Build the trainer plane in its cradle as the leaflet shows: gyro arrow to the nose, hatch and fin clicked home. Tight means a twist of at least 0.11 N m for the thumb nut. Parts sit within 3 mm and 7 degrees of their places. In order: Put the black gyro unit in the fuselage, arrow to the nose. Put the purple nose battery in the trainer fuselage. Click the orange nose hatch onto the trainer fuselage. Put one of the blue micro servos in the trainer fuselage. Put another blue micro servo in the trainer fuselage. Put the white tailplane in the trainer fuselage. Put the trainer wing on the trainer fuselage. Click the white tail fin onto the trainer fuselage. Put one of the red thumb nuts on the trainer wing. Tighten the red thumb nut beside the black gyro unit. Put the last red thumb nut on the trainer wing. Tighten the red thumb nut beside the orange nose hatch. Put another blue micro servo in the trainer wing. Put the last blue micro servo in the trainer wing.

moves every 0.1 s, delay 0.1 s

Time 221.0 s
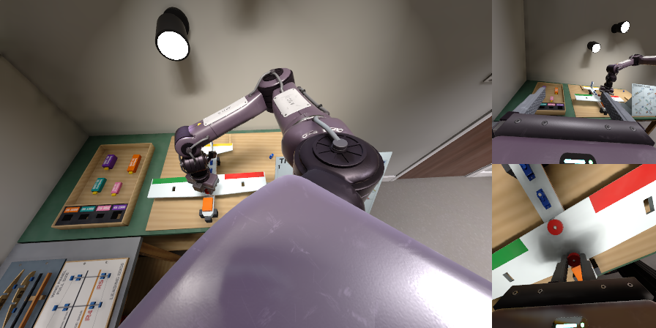C555 R462661325500600500586500450023e525565352 L364583214514507599598489486110e432575126 E447555

R501500500500554500500e499505499
R501500500500554500500
R501500500500554500500
R501500500500554500500
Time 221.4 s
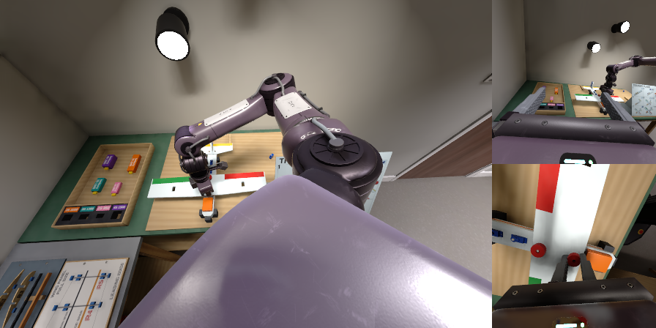C555 R462661325500600500522500402023e526567352 L364583214514507599598489486110e432575126 E447555

R502500500500554500500
R502500500500554500500e501504499
R502500500500554500500
R501500500500550500500
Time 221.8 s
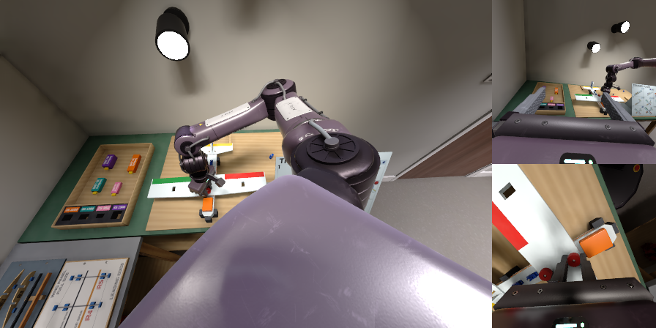C555 R462662325500600500443500418023e527570351 L364583214514507599598489486110e432575126 E447555

R501500500500531500500
hold
hold
hold
